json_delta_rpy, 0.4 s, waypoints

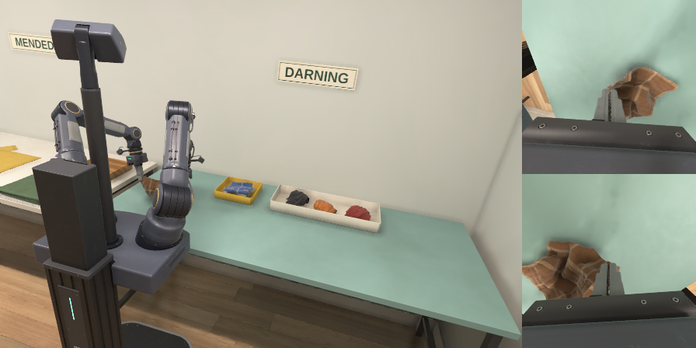R 489 -15 125, 0 0 -100, -70 -71 0, 2. L 490 226 136, -17 -26 -95, 98 1 -17, 2. Base. Camera -829 -722 861, 89 22 -40, 27 -96 8

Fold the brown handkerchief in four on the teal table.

{"right": {"position": {"x": -13.1, "y": 0.6, "z": -1.6}, "rotation": {"roll": 0.1, "pitch": -2.1, "yaw": 0.0}, "grip": 0.03}, "left": {"position": {"x": -11.8, "y": 0.7, "z": -6.5}, "rotation": {"roll": -0.1, "pitch": -4.5, "yaw": 0.0}, "grip": 0.04}, "base": {"forward": -0.1, "left": 0.0, "turn_left": 0.0}}
